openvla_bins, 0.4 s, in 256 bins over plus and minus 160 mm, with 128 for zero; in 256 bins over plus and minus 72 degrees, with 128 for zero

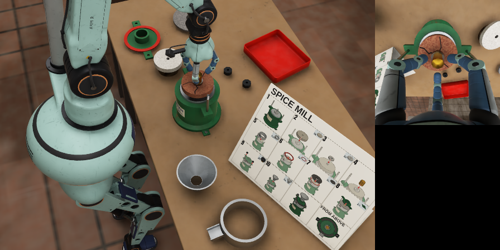R 33 -163 1430, 0 58 81, 18 -80 57, 46, tips 0 -31 146, 27 16 147, -27 16 147. Base. Camera 1275, 0 -58 -82

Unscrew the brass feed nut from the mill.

127 135 139 128 128 128 83 128 128 128 128 128 128 128 128 128 128 128 128
